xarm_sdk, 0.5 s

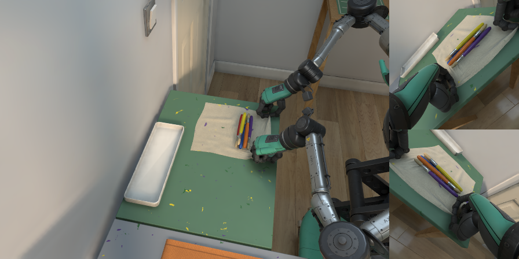R 465 -175 -6, 0 1 -100, 99 16 0, 0, tips 19 41 106, 22 54 106, 7 44 71, -10 40 63, -21 40 56. L 463 39 -5, -1 0 -100, -98 17 1, 0, tips 17 -40 105, 19 -52 106, 7 -43 68, -10 -40 61, -21 -40 56. Base. Camera 521 812 834, 15 -71 -69, -97 -23 2
right.set_servo_cartesian([465.5, -175.3, -5.5, 179.7, -0.3, 99.3])
right.set_gripper_position(0)
right.move_thumb(18.5, 41.1, 105.5)
right.move_index(22.5, 54.0, 106.0)
right.move_middle(6.7, 43.6, 70.7)
right.move_ring(-10.1, 39.9, 62.8)
right.move_little(-21.0, 39.9, 56.5)
left.set_servo_cartesian([463.0, 38.6, -5.5, 179.5, -0.2, -100.1])
left.set_gripper_position(0)
left.move_thumb(16.6, -39.6, 105.4)
left.move_index(19.4, -51.6, 105.8)
left.move_middle(6.6, -43.3, 68.4)
left.move_ring(-9.8, -39.9, 61.1)
left.move_little(-20.7, -39.6, 55.7)
base.move(0.0, 0.0, 0.0)

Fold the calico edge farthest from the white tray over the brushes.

right.set_servo_cartesian([456.3, -176.6, 11.0, 185.4, -1.4, 99.2])
right.set_gripper_position(4)
right.move_thumb(19.2, 50.7, 99.7)
right.move_index(20.8, 46.2, 102.0)
right.move_middle(6.7, 43.7, 64.8)
right.move_ring(-9.9, 40.8, 57.3)
right.move_little(-21.3, 40.9, 52.6)
left.set_servo_cartesian([455.1, 41.0, 11.4, 173.9, -1.2, -100.0])
left.move_thumb(18.7, -49.1, 100.1)
left.move_index(21.2, -44.0, 102.2)
left.move_middle(6.7, -44.3, 63.6)
left.move_ring(-9.8, -40.9, 57.5)
left.move_little(-21.2, -40.7, 52.4)
base.move(-0.1, 0.0, 0.0)
